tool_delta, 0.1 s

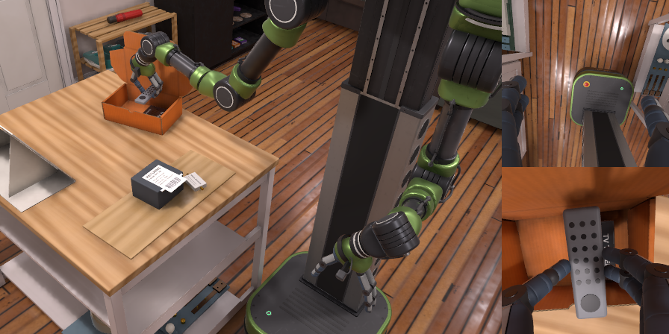R -324 932 1570, 7 98 19, 94 0 -35, 35, tips 0 -25 145, 12 27 147, -12 27 146. L 276 934 713, -3 100 -4, -81 0 58, 126, tips 0 75 145, 12 -74 147, -12 -74 147. Base. Camera 1051, 4 63 78, 100 -6 0

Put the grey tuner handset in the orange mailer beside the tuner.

R500501499500500500485t500511497i500486496m500492498 L500500500500500500500t500500500i500500500m500500500 B500500500
